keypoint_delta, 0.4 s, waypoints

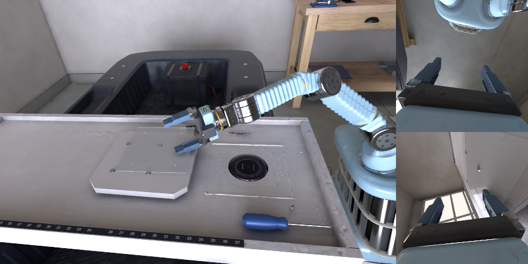R -98 430 574, -95 20 -26, 19 98 5, 93. L 798 337 517, 0 100 0, 99 0 -13, 94. Camera 1298, -4 59 81, 100 7 0

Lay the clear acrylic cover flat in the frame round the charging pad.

R520504500498498501502506501 L500500500499501500499500500
